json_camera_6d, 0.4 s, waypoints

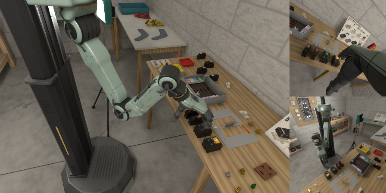R 200 102 776, -4 76 65, 100 4 1, 115, tips 19 -13 148, 27 125 149, 5 126 150, -16 126 145. Base. Camera 735, 4 -76 -65
{"arm": {"position": [0.200, 0.102, 0.776], "rotation": [0.016, -0.646, 0.763, 0.999, 0.042, 0.014], "gripper": 0.115, "thumb": [0.019, -0.013, 0.148], "index": [0.027, 0.125, 0.149], "middle": [0.005, 0.126, 0.150], "ring": [-0.016, 0.126, 0.145]}, "base": [0.000, 0.000, 0.000]}

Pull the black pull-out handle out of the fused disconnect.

{"arm": {"position": [0.197, 0.058, 0.831], "rotation": [-0.018, -0.635, 0.772, 1.000, -0.028, 0.001], "gripper": 0.093, "thumb": [0.020, 0.002, 0.149], "index": [0.027, 0.111, 0.150], "middle": [0.005, 0.112, 0.150], "ring": [-0.016, 0.112, 0.145]}, "base": [0.000, 0.000, 0.000]}
